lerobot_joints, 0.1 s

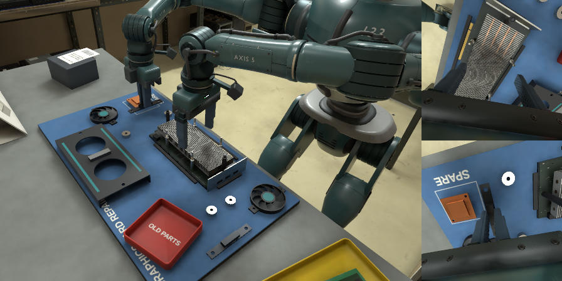R joints 100 75 -104 108 -88 86 -143, 409 -379 57, 0 0 -100, 7 100 0, 11. L joints 103 -12 -101 66 107 -83 -4, 431 -140 96, 0 1 -100, 99 16 0, 88. Torso joints 299. Base. Camera 833 283 544, -57 -53 -63, -71 70 5
{"right_j1.pos": 100.4, "right_j2.pos": 75.3, "right_j3.pos": -103.7, "right_j4.pos": 108.3, "right_j5.pos": -88.5, "right_j6.pos": 85.7, "right_j7.pos": -143.4, "right_grip.pos": 10, "left_j1.pos": 102.6, "left_j2.pos": -12.2, "left_j3.pos": -100.9, "left_j4.pos": 66.4, "left_j5.pos": 106.8, "left_j6.pos": -83.1, "left_j7.pos": -4.3, "left_grip.pos": 80, "t1.pos": 299.1, "forward.pos": 0.0, "left.pos": 0.0, "turn_left.pos": 0.0}

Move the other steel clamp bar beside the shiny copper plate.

{"right_j1.pos": 100.5, "right_j2.pos": 75.2, "right_j3.pos": -103.7, "right_j4.pos": 108.3, "right_j5.pos": -88.4, "right_j6.pos": 85.8, "right_j7.pos": -143.2, "right_grip.pos": 0, "left_j1.pos": 101.6, "left_j2.pos": -15.6, "left_j3.pos": -99.6, "left_j4.pos": 63.9, "left_j5.pos": 105.4, "left_j6.pos": -83.8, "left_j7.pos": -14.1, "left_grip.pos": 80, "t1.pos": 299.3, "forward.pos": 0.0, "left.pos": 0.0, "turn_left.pos": 0.0}
